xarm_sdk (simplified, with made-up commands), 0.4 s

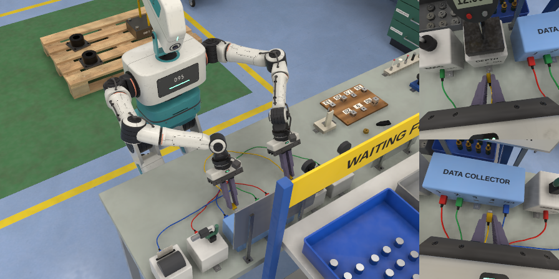R 646 -99 55, 42 -3 -91, -7 -100 1, 17. L 666 174 53, 41 -3 -91, -6 -100 0, 12. Base. Camera 1410 -738 1412, -57 40 -71, 59 81 -1
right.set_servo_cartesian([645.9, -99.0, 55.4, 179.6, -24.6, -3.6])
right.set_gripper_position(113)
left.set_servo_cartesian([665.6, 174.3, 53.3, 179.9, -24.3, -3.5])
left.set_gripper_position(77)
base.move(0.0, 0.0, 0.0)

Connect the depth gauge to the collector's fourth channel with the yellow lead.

right.set_servo_cartesian([658.1, -100.5, 52.5, 179.9, -25.0, -3.8])
right.set_gripper_position(0)
left.set_servo_cartesian([677.6, 173.3, 51.2, 180.1, -25.0, -3.6])
left.set_gripper_position(2)
base.move(0.1, 0.0, 0.0)
